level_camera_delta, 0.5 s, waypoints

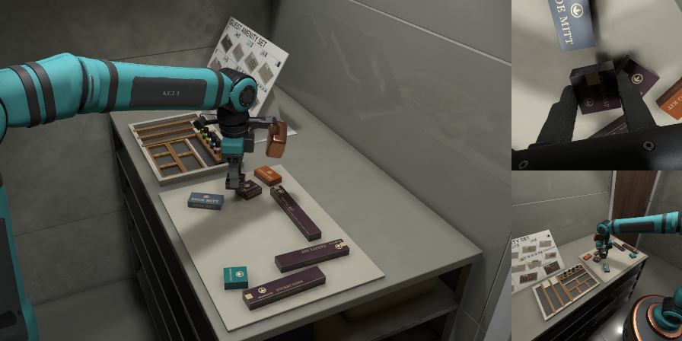R -45 660 1018, 1 100 0, 9 0 100, 41. Camera 744, 0 53 85, 100 -1 0

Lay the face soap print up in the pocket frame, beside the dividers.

R370500638500568501496
